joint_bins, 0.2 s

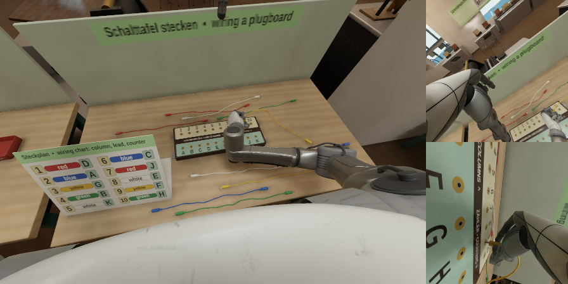R joints 26 37 -68 103 -26 -89 36, 584 -261 863, 30 -78 -55, 94 35 2, 0, tips 18 40 122, 19 63 124, 7 49 68, -11 47 60. L joints 117 32 -69 84 -98 95 -103, 553 -106 1361, 0 0 -100, -100 0 0, 73, tips 9 10 133, 16 -112 134, 6 -47 80, -11 -44 71. Torso joints 815. Base. Head -10 59. Camera 122 -14 1498, 50 -9 -86, -18 -98 0

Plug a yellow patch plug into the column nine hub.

128 128 128 128 128 128 128 0 128 130 127 128 125 127 128 128 128 128 128 128 128 128 128 128 128 128 128 182 128 128 128 128 128 128 128 128 128 128 128 128 128 128 128 128 128 128
